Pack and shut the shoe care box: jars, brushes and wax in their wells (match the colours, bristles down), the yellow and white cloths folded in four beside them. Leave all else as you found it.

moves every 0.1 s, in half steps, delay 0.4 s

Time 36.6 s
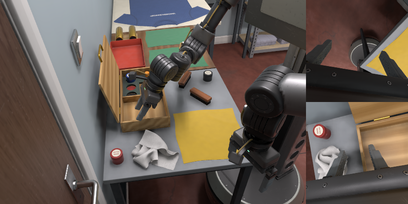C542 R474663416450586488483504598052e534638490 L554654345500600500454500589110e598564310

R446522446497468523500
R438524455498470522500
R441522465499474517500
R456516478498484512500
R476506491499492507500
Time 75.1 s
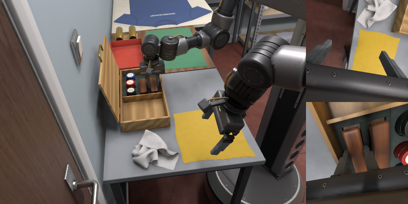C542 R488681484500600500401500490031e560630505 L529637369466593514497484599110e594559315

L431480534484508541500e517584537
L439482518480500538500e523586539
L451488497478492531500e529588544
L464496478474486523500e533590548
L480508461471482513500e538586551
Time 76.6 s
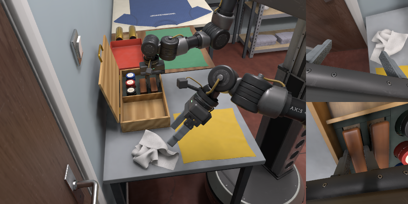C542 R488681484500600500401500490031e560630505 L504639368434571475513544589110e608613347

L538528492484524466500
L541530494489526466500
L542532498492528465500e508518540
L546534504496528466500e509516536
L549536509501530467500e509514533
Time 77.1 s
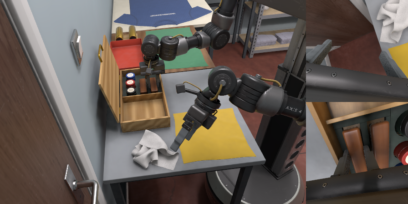C542 R488681484500600500401500490031e560630505 L511644364450581470542553574110e610619358

L548534513504530470500e509514536
L547532515506530471500e509512533
L547532518509530474500e509510530
L546530519512530476500e509508530
L542528524514530480500e509508530
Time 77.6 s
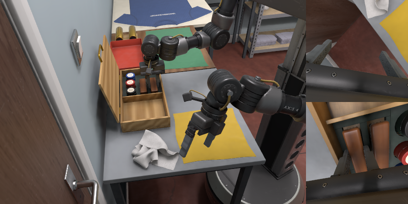C542 R488681484500600500401500490031e560630505 L522653365469592478573538557110e613624368

L541526526514530483500e509508528
L539524524515528484500e510508526
L537518525514524486500e508506525
L532516524514522489500e508504522
L528514523513520493500e506504521
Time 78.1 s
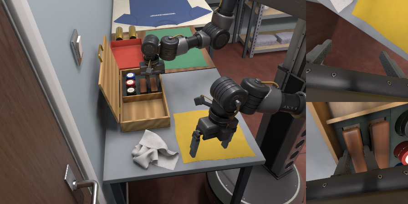C542 R488681484500600500401500490031e560630505 L534660370485599494591517537110e615627377

L525512520512518494500e506504518
L522510518512516494500e506504515
L517508517511514496500e503502513
L514506514510512498500e502502510
L512506510507508498500
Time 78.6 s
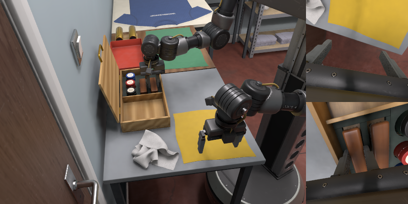C542 R488681484500600500401500490031e560630505 L542665376494599508598504518110e617629384

L508504506504504498500
hold
L502500501
hold
hold
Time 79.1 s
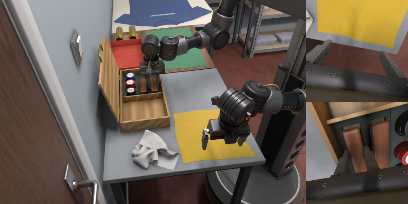C542 R488681484500600500401500490031e560630505 L546667380498599517600500508110e619629387

R500500500500500500510 L500500500500500500460
R500500500500500500509 L500500500500500500460
L500500500500500500460
R503500500 L500500500500500500460
L500500500500500500460
L500498500500500500461
hold
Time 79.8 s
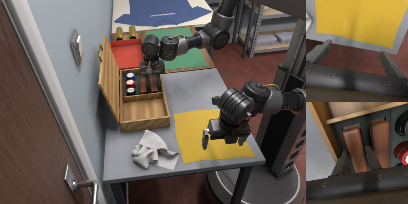C542 R487681484499600500401499490041e560630505 L546667380499598517600500508108e619629387

hold
R502498501 L503502500
R500478500499502504500 L502516504497500500500
R501450498498502509500 L502536507492502501500
R516430490497502507500 L501546508494502501500
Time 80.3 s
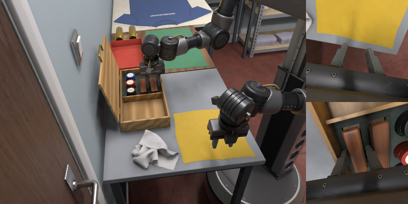C542 R487681484500600500401500490040e560630505 L546667380499598517600500508040e618629387

R535428477493500505500e505500538 L499544507504500501500
R559456455490500502500e525504523 L498528506
R579492438490500500500 L500514503
R591516429491500495500
R596520426492500494500
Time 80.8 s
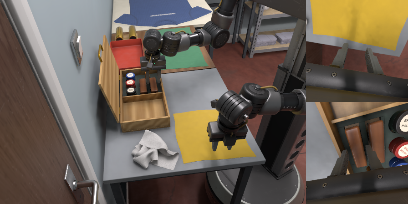C542 R488673483495600498401495491040e561630510 L546673381499599514600500507040e620630389

R595520428493500492500
R594520429493502492500
R592522431494502495500
R594520429493502497500e541502497
R590518431494500498500e535502498
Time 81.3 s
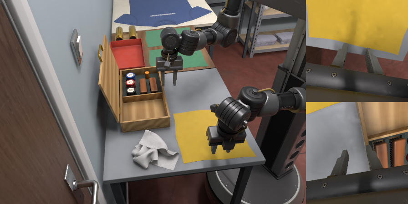C542 R508670468496600491400495491040e572632512 L546677382499599517600500507040e619630393

R580516439494500501500e532502498
R562514452494500498500e531500494
R538508472495500496500
R519504487
R507502495498500499500
